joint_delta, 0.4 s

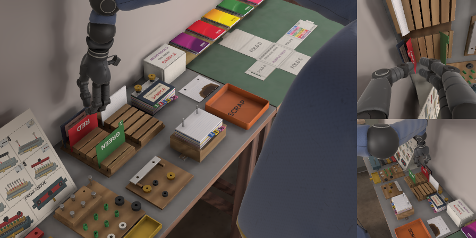R joints 86 11 -99 78 -66 -1 -25, 850 148 971, 7 22 -97, -100 -3 -8, 12, tips 0 -18 177, 15 16 178, -15 16 178. Torso joints 844. Base. Camera -295 657 2028, 59 -44 -67, -59 -81 0

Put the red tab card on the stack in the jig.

R524405433406469503370499i500500500m500500500 B500500499
